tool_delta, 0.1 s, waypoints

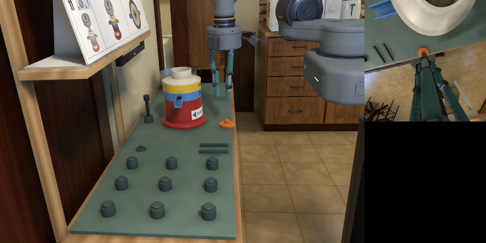R 112 312 988, -1 100 1, -39 -1 92, 29. Camera 434, -2 38 93, 100 6 0

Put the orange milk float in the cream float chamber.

R494491548500501500500
